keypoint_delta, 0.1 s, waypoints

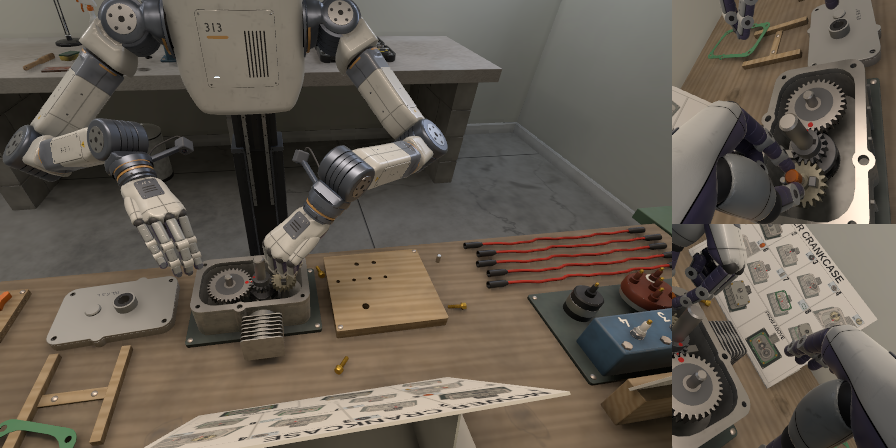R -256 436 438, 14 94 -32, 68 -32 -66, 96, tips 15 -12 123, 21 106 124, 4 106 125, -13 107 122, -28 104 102. L -86 493 471, -11 99 13, 77 0 63, 3, tips 15 -32 125, 16 -57 126, 6 -44 68, -10 -42 60, -22 -41 55. Base. Camera 604, 2 63 77, 100 -3 0

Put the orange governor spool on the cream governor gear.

R500500500t500500500i500500500m500500500r500500500 L497508498497500498504500504t501494499i501506499m500500499r500500500l500500500 B500500500
